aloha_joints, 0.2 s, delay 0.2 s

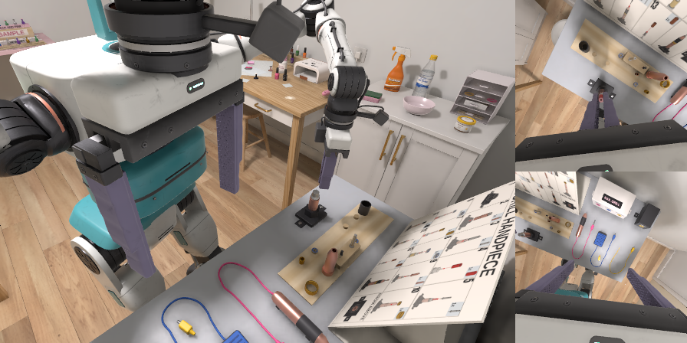R joints 147 40 -117 98 -47 98 -129, 388 -208 356, 0 0 -100, 0 -100 0, 128. L joints 120 47 -121 112 106 -75 83, 422 217 127, 0 0 -100, 43 -90 0, 11. Torso joints 328. Base. Camera 556 -362 588, -39 69 -61, 85 52 4
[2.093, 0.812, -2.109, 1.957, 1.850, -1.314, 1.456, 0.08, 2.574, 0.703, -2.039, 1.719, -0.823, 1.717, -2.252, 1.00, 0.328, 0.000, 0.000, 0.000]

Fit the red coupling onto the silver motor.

[2.094, 0.813, -2.107, 1.972, 1.849, -1.312, 1.469, 0.00, 2.574, 0.703, -2.039, 1.719, -0.824, 1.717, -2.251, 1.00, 0.328, 0.000, 0.000, 0.000]
